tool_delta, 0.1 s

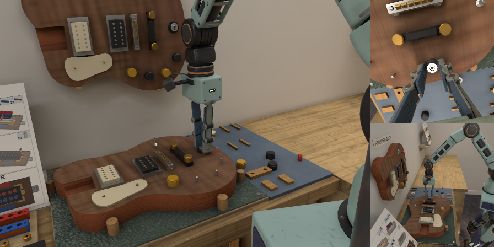R 31 332 718, 0 100 1, -50 -1 87, 28. Base. Camera 412, -2 36 93, 100 5 0

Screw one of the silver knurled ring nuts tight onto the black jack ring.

R500500500500500449500 B500500500
